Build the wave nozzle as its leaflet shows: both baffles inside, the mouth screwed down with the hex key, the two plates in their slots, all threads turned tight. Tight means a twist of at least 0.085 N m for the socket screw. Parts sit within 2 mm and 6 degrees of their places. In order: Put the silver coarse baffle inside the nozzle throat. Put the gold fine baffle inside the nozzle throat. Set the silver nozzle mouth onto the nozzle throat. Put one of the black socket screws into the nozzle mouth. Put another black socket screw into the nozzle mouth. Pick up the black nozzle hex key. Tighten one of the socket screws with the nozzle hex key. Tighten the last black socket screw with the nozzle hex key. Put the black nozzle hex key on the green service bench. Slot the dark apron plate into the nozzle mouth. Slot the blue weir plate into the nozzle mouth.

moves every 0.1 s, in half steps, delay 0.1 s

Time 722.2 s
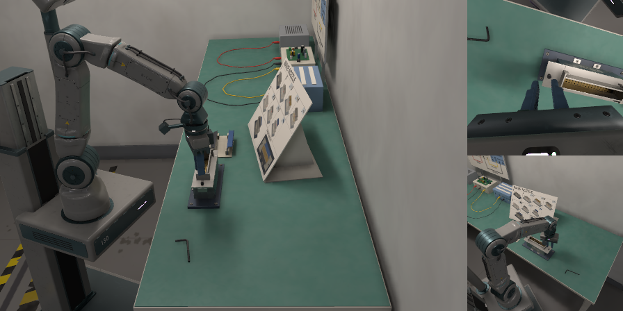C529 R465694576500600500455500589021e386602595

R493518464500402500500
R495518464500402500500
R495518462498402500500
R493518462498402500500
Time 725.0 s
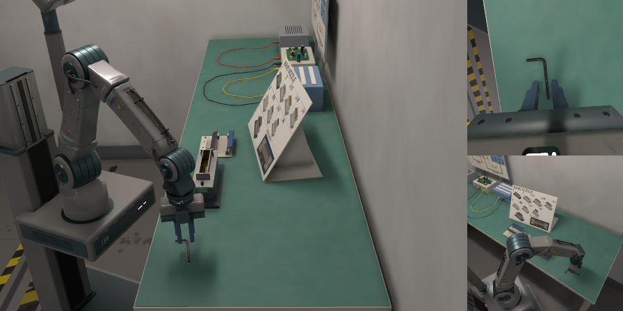C529 R457717528500600500599500513021e399609572

R503512493500500500500
R507526487
R505530487
R501526494
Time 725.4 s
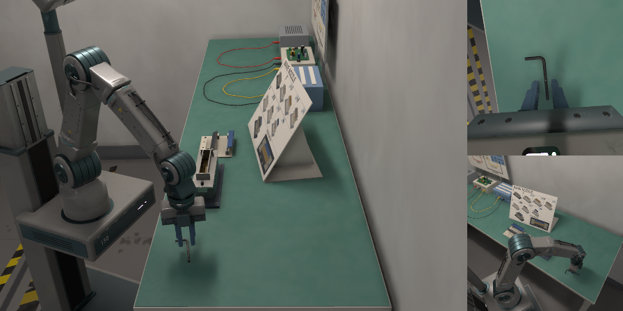C529 R458721526500600500599500513021e402611570

R500516498
hold
hold
hold
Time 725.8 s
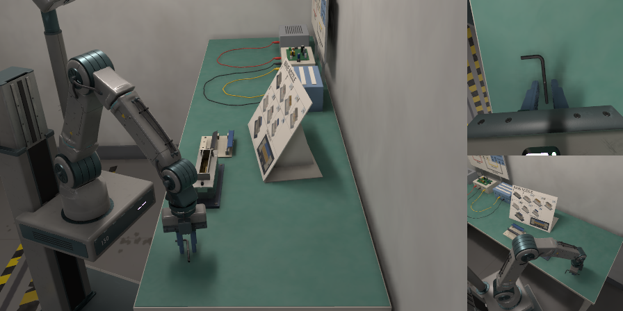C529 R458723526500600500599500513021e403611569

R500500500500498500493
R500504500
R500506500
R500506500
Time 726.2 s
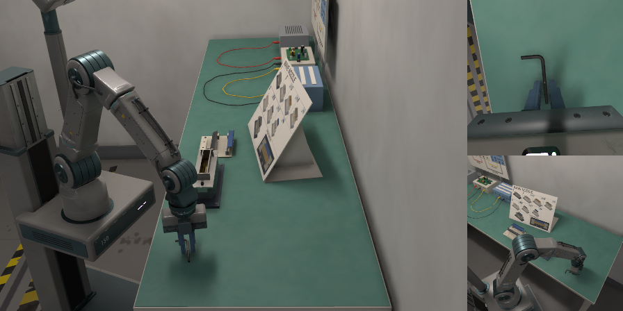C529 R458724526500600500599500514014e403611568

R500506500
hold
R500500500
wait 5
R500500500500500500486
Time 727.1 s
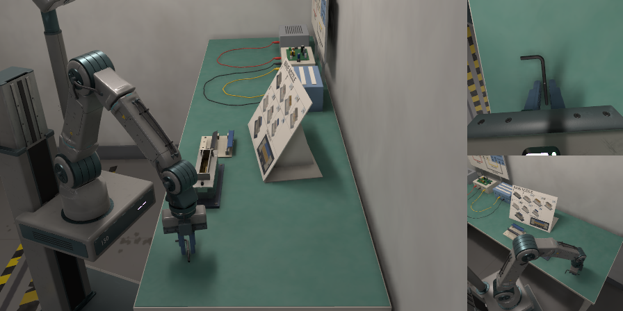C529 R458724526500600500599500514014e403612568

hold
hold
hold
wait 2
R499476506500504500500
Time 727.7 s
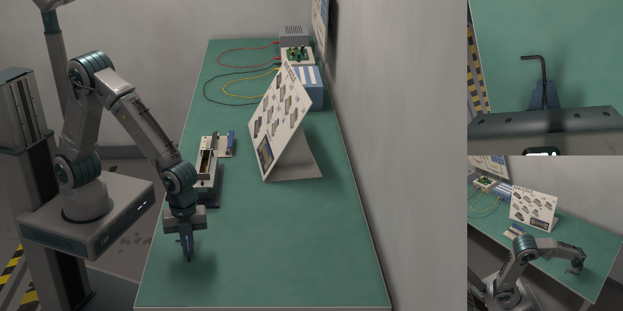C529 R458724526500600500599500514005e403612568

R497454516498512500500
R494446544496530499500
R491452570496548501500
R490454582496558501500
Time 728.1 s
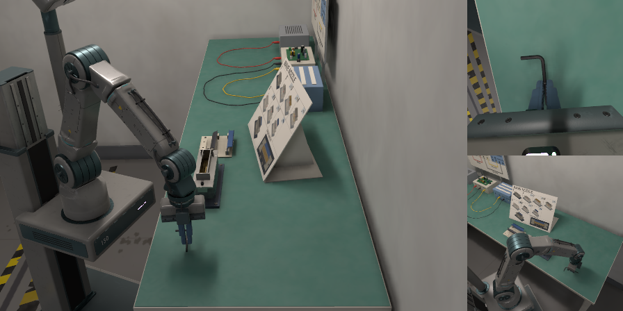C529 R457715532500600498600500498005e397607578

R488458583498562502500
R488460585498562502500
R487460587498562502500
R487460587497562504500
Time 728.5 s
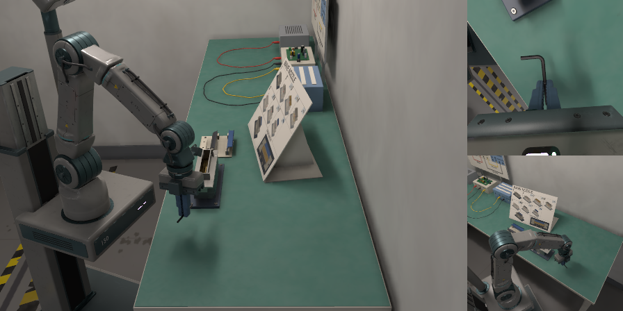C529 R454706551498600495589500453005e387603589

R487460587497562504500
R487466589497562504500
R487474591499564506500
R487486591499566506500
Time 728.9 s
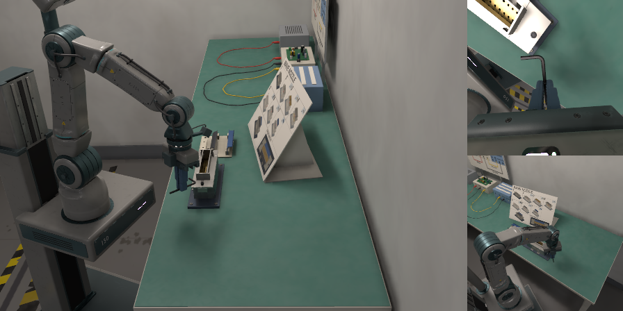C529 R451698570493600494558499418005e379601596

R489494591499566506500
R486498593501564504500
R487504587501560504500
R490518561501544504500
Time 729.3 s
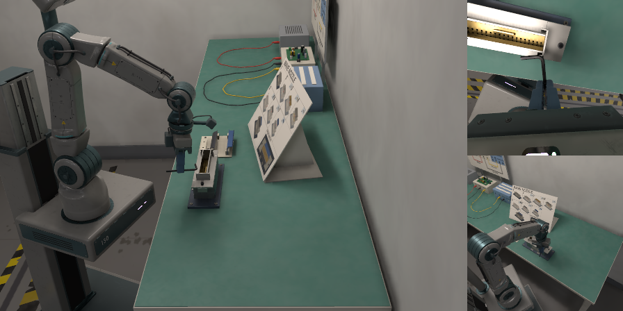C529 R449697589488599497513499401005e377601598

R497530536502526502500
R499528514502512500500
R499518504
R500508500
